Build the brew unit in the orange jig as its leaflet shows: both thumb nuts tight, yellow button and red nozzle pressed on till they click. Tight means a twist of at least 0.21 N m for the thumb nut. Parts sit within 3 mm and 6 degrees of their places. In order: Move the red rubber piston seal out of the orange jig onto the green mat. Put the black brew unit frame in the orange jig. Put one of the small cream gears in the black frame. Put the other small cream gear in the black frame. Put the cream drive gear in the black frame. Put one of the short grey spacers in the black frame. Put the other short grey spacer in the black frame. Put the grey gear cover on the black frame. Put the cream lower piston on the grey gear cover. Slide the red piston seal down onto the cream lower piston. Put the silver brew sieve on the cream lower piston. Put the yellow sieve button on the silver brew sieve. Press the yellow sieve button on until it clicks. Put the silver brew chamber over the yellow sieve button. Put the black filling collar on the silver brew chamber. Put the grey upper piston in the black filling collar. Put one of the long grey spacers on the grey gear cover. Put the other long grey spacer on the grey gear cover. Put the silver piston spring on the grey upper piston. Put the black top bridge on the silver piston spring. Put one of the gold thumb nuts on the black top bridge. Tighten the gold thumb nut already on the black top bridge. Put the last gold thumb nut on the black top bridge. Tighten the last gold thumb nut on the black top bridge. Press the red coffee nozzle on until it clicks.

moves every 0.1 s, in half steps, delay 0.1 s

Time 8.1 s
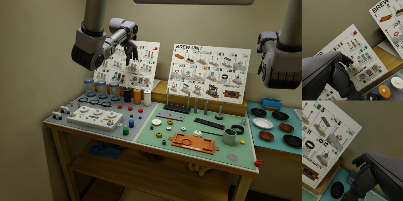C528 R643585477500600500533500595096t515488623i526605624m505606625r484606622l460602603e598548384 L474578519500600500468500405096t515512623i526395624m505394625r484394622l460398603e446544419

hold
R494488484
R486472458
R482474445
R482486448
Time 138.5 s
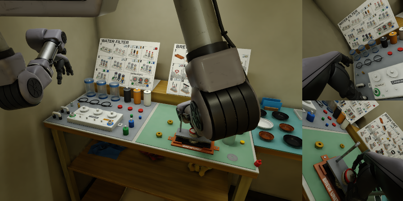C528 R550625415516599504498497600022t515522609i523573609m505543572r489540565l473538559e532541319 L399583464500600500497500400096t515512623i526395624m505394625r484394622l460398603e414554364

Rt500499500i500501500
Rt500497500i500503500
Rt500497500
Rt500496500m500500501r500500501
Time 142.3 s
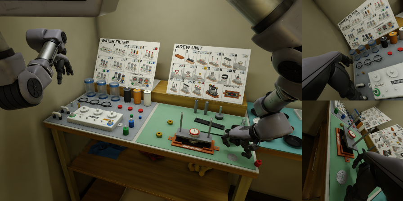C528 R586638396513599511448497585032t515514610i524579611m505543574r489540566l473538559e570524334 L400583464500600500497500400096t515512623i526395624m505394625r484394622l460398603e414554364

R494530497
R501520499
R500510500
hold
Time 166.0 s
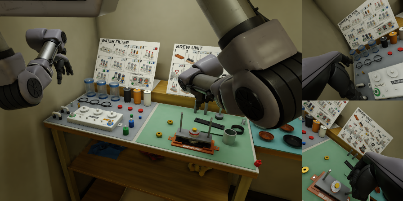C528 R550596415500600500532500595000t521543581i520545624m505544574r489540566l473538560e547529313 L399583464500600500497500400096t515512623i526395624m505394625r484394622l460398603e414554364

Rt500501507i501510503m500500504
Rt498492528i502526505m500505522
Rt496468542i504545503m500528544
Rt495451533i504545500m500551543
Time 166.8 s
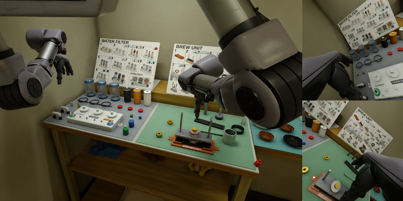C528 R550596416500600499532501595096t515490624i526605625m505602625r489540566l473538560e547529313 L400583464500600500497500400096t515512623i526395624m505394625r484394622l460398603e414554364

hold
R506502500t500506501i500499500m500498500
R525514501t500510501i500496501m500494500
R549526503t500512501i499492501m500491500
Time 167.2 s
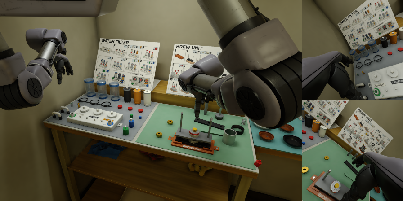C528 R551596416500600500532500595096t515492624i526604624m505604625r489540566l473538560e550528314 L399583464500600500497500400096t515512623i526395624m505394625r484394622l460398603e414554364

R572538504t500510500i499490501m500490500
R585546503i499490500m500490500
R593548504t500506500i499491500m500489500
R593548504t500505500i500496500m500495500
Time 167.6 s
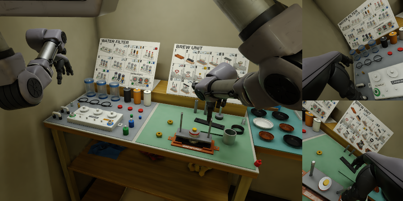C528 R567605416500600499532501595073t515504624i525592625m505591625r489540566l473538560e563522320 L400583464500600500497500400096t515512623i526395624m505394625r484394622l460398603e414554364

R590546507i500495500m500496500
R586548505t500504500i500499500m500499500l500500499
R573550506t500508500i500497500m500497499r500500497l500500497
R554548502t499500500m500499500r500501500l500499500
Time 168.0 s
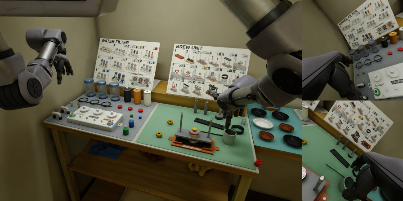C528 R587616418499600499532501595062t515509624i524587625m505586625r489540566l473538559e565525328 L400583464500600500497500400096t515512623i526395624m505394625r484394622l460398603e414554364

R525532501r500500501l500500501
Rt500496500
R500502500
hold
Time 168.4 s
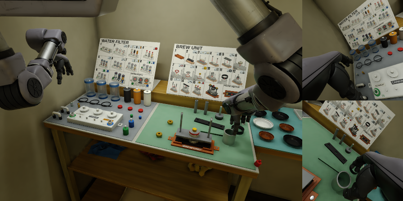C528 R592621418500600500532501595062t515509624i524585625m505585625r489540566l473538559e563528330 L399583464500600500497500400096t515512623i526395624m505394625r484394622l460398603e414554364

R499502501
R491514502
R483528505
R484536506
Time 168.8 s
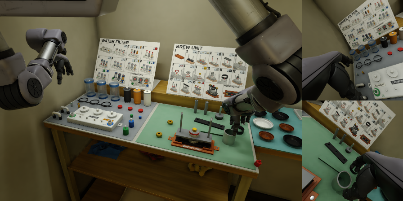C528 R590624418500600500532500595062t515509624i524585625m505585625r489540566l473538559e560531331 L400583464500600500497500400096t515512623i526395624m505394625r484394622l460398603e414554364

R494532503
R501518499
R501508499
hold
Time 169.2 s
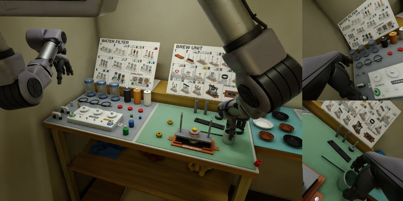C528 R589629419500600500532501595062t515509624i524585625m505585625r489540566l473538559e557535333 L400583464500600500497500400096t515512623i526395624m505394625r484394622l460398603e414554364

hold
R500500500t500502500i500499500m500498500
Rt500505500i500495500m500495500
Rm500495500
Rt500505500i500495500m500495500
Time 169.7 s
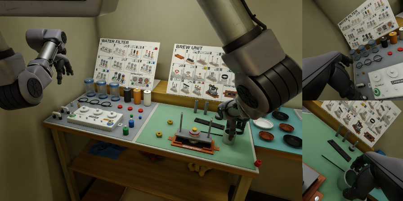C528 R589629419500600499532501595056t515512624i524582625m505582625r489540566l473538559e557535334 L399583464500600500497500400096t515512623i526395624m505394625r484394622l460398603e414554364

Rt500504500i500495500m500495500
Rt500499500i500495500m500495500
Ri500495500m500495500
Ri500499500m500494500
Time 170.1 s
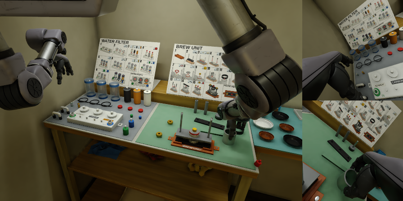C528 R589629419500600500532501595049t515513624i523577626m505576626r489540566l473538559e557535334 L399583464500600500497500400096t515512623i526395624m505394625r484394622l460398603e414554364

Ri500501500m500494500
Rt500509499i500496499m500498499r500500499
Rt501519498i499491499m500495498r500500497l500500497
Rt501525496i499489498m500491496
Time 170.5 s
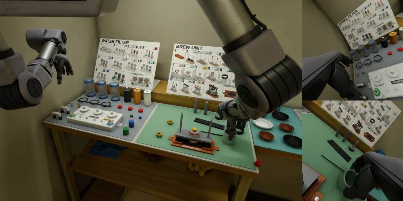C528 R589629419500600499532501595046t515513624i523575625m505573626r489540565l473538559e557535334 L399583464500600500497500400096t515512623i526395624m505394625r484394622l460398603e414554364

Rt502522496r500500497
Rt502523496i499488498m500488497r500500497l500500498
Rr500500497l500500498
Rr500500497l500500498
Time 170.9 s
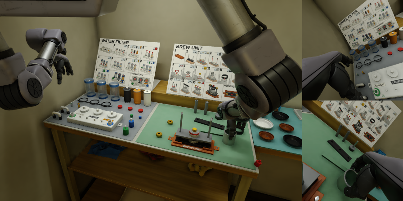C528 R589629419500600499532501595044t515515624i523575625m505573625r489540561l473538556e557535334 L400583464500600500497500400096t515512623i526395624m505394625r484394622l460398603e414554364

Rr500501497l500501498
R500496500
R500476500r500501498l500501498
R499450501
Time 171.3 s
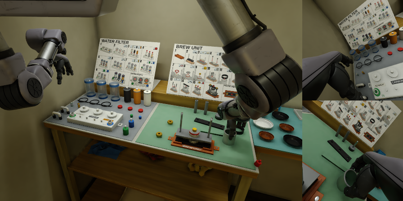C528 R589628419500600500532501595044t515514624i523574625m505573626r488541558l473539553e558534332 L399583464500600500497500400096t515512623i526395624m505394625r484394622l460398603e414554364

R494426508
R485412516500496500500m500489496r500501499l500501499
R469412528500492500500
R452420536501490501500
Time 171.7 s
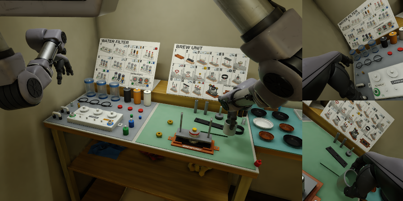C528 R586609422501600499530500595044t514514624i523574625m505573625r488542556l472540552e569521329 L400583464500600500497500400096t515512623i526395624m505394625r484394622l460398603e414554364

R430432527501488501500
R418452508499488501500
R410478485499490501500
R404498469499490501500
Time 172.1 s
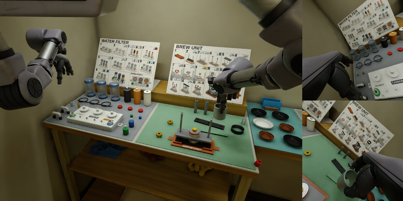C528 R571599425500600500522500597044t514514624i523574625m505573625r488542556l472540551e569519325 L400583464500600500497500400096t515512623i526395624m505394625r484394622l460398603e414554364

R405514459500490500500
R414524460500492500500
R440544471t503524496r500501499
R467558484500496503500
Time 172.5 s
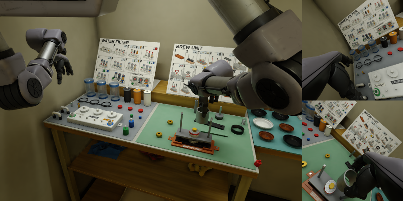C528 R552603417501600499517500599044t515514624i523574625m505573625r488542556l472540551e547531315 L399583464500600500497500400096t515512623i526395624m505394625r484394622l460398603e414554364

R485542495
R497512500500500500500
hold
hold
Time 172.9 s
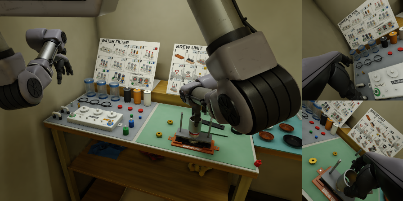C528 R549610416500600499516501599044t515514624i523574625m505573625r488543555l472540551e542534315 L400583464500600500497500400096t515512623i526395624m505394625r484394622l460398603e414554364

R500506500500500503500
R503512500500500506500
R503512500500500506500
R501510501
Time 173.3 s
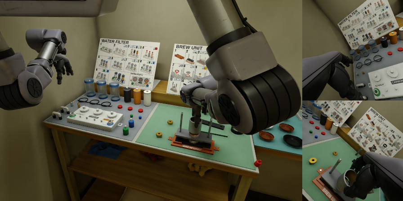C528 R549611415498600499516501599044t515514624i523574625m505573625r488543555l472540551e543534316 L399583464500600500497500400096t515512623i526395624m505394625r484394622l460398603e414554364

hold
R500502500
hold
hold
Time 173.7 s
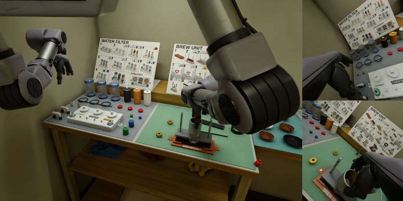C528 R549612416497600499516501599044t515514624i523574625m505573625r488543555l472540551e542534316 L400583464500600500497500400096t515512623i526395624m505394625r484394622l460398603e414554364

R500514500
R500526500
R497526497
R497516500
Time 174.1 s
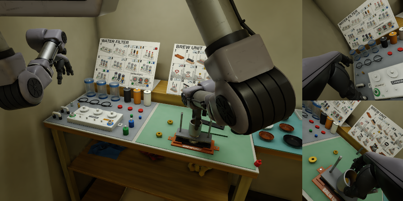C528 R549616416497600499516501599044t515514624i523574625m505573625r488543555l472540551e540536317 L399583464500600500497500400096t515512623i526395624m505394625r484394622l460398603e414554364

R501508501
hold
R500502500
R500500500t501518497i499491498m500493498
R500500500t500506500i500497500m500497500
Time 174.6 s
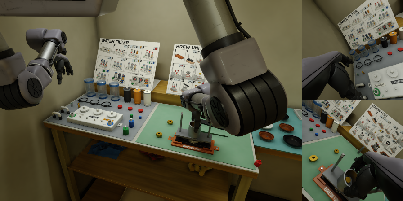C528 R549617416497600499516501599045t515514624i523574625m505573625r488543555l472540551e540537318 L400583464500600500497500400096t515512623i526395624m505394625r484394622l460398603e414554364

Rt500499500i500501500m500501500
hold
Ri500501500
R500500500t500499500i500501500m500501500
Rt500498500i500503500m500503500
Rt500494500i501507500m500509500r500499503l500499502
Rt500493500i501510500m500512500r500497506l500499504
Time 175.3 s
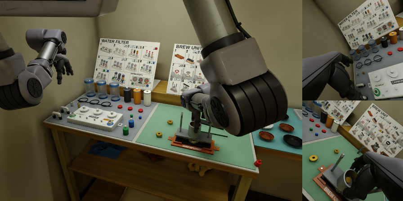C528 R549617416497600499516501599055t515509625i523579626m505578625r488543556l472540552e540537317 L399583464500600500497500400096t515512623i526395624m505394625r484394622l460398603e414554364

Rt500494500i501509500m500511500r500498507l500499505
Rt500497500m500506500r500499506l500499505
Rt500500499r500500504l500499504
Rt500501500r500500503
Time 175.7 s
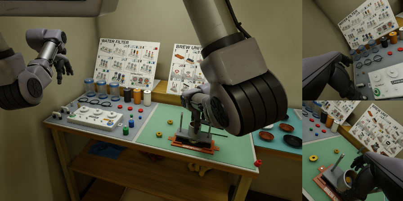C528 R549617416497600499516501599069t515504624i524588626m505589625r489541564l473538558e540537317 L399583464500600500497500400096t515512623i526395624m505394625r484394622l460398603e414554364

hold
hold
R500466500
R500432500
R503412500
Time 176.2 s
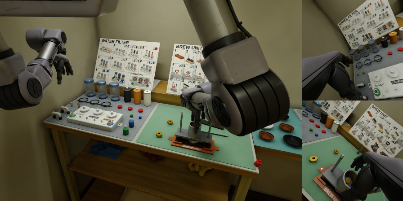C528 R549612416497600499516501599069t515505625i524588626m505589625r489541566l473538559e544533316 L399583464500600500497500400096t515512623i526395624m505394625r484394622l460398603e414554364

R506408503
R529426517
R558460534
R576492547
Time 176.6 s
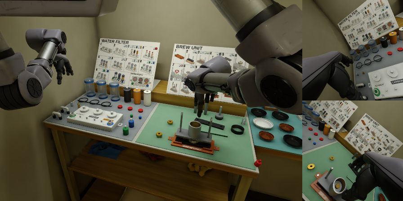C528 R553595418497600499516501599069t515505625i524588626m505589625r489541566l473538559e566518320 L399583464500600500497500400096t515512623i526395624m505394625r484394622l460398603e414554364

R583518549500500497500
R584528550
R587528550
R587528547
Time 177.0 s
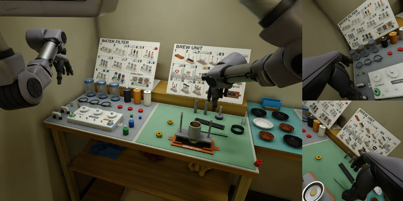C528 R572598429498600499515501599069t515505625i524588626m505589625r489541566l473538559e573518332 L399583464500600500497500400096t515512623i526395624m505394625r484394622l460398603e414554364

R587532542
R589536535500500497500
R588540525502500496500
R590546512
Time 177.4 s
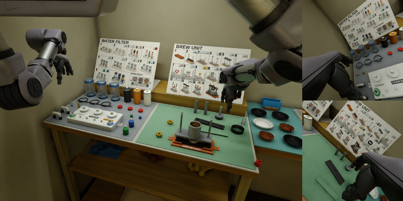C528 R591606438498600499515501599069t515505625i524588626m505589625r489541566l473538559e573524343 L400583464500600500497500400096t515512623i526395624m505394625r484394622l460398603e414554364

R586554502
R572566499500500497500
R550578498
R526580498
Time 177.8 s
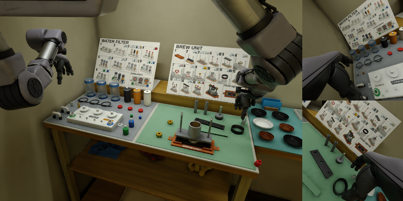C528 R609619438499600500515500599069t515505625i524588626m505589625r489541566l473538559e568531357 L400583464500600500497500400096t515512623i526395624m505394625r484394622l460398603e414554364

R506566500
R500540500
R500512500
hold
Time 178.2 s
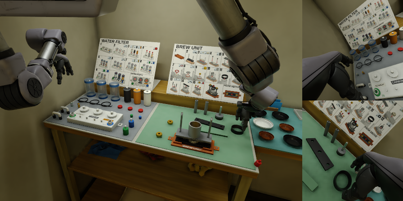C528 R610630439499600500515500599069t515505625i524588626m505589625r489541566l473538559e564535365 L399583464500600500497500400096t515512623i526395624m505394625r484394622l460398603e414554364

hold
R487514501
R480528502
R483534502
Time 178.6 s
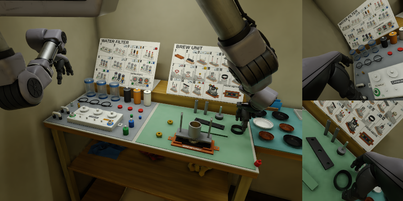C528 R609632438500600500515500599069t515505625i524588626m505589625r489541566l473538559e562537366 L400583464500600500497500400096t515512623i526395624m505394625r484394622l460398603e414554364

R496530501
R501518501
R500508500
hold
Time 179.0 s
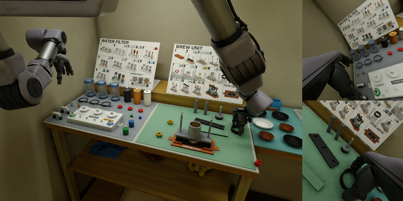C528 R607638439500600500515500599069t515505625i524588626m505589625r489541566l473538559e561538372 L400583464500600500497500400096t515512623i526395624m505394625r484394622l460398603e414554364

hold
Rt500501500i500499500m500498500
Rt500504500i500496500m500495500
Rm500495500
Rt500504500i500496500m500495500
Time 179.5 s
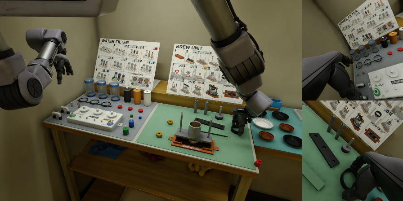C528 R607638439500600500515500599063t515507625i524586626m505585625r489541566l473538559e560538372 L400583464500600500497500400096t515512623i526395624m505394625r484394622l460398603e414554364

Rt500504500i500495500m500495500
Rt500504500m500495500
Rt500504500i500495500m500495500
Rt500499500i500495500m500501500
